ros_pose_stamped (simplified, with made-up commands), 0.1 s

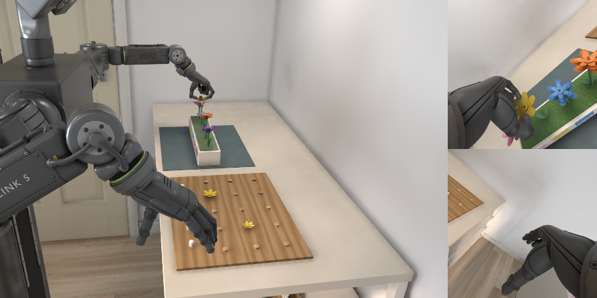R 360 -439 287, 0 0 -100, 100 0 0, 81, tips 13 -10 103, 18 89 104, 3 90 105, -11 90 102, -24 88 86. L 435 593 163, 0 0 -100, -100 -9 0, 21, tips 14 -16 91, 14 -62 92, 5 -37 56, -8 -34 50, -18 -34 45. Base. Camera 376 -924 661, 9 90 -42, 100 -8 4
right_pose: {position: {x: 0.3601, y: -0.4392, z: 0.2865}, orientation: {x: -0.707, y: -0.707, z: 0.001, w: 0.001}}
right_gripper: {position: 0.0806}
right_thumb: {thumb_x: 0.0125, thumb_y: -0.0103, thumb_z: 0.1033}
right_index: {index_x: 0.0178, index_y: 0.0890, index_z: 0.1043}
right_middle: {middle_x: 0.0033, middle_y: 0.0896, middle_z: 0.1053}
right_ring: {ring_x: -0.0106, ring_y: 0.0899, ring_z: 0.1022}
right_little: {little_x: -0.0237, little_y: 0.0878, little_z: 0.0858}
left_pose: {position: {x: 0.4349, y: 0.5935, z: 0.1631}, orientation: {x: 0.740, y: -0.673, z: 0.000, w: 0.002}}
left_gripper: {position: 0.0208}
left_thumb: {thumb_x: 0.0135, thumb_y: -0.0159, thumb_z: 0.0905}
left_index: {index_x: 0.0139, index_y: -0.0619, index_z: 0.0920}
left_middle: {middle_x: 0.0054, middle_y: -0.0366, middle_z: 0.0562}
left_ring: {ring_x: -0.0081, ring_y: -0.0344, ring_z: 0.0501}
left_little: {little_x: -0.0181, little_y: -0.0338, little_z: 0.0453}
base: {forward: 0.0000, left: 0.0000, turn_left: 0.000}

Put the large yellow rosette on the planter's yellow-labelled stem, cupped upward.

right_pose: {position: {x: 0.3600, y: -0.4393, z: 0.2865}, orientation: {x: -0.707, y: -0.707, z: 0.000, w: 0.001}}
left_pose: {position: {x: 0.4346, y: 0.5933, z: 0.1593}, orientation: {x: 0.740, y: -0.673, z: 0.000, w: 0.002}}
left_gripper: {position: 0.0058}
left_thumb: {thumb_x: 0.0135, thumb_y: -0.0185, thumb_z: 0.0895}
left_index: {index_x: 0.0141, index_y: -0.0576, index_z: 0.0903}
left_middle: {middle_x: 0.0054, middle_y: -0.0366, middle_z: 0.0565}
left_ring: {ring_x: -0.0081, ring_y: -0.0345, ring_z: 0.0499}
left_little: {little_x: -0.0180, little_y: -0.0338, little_z: 0.0452}
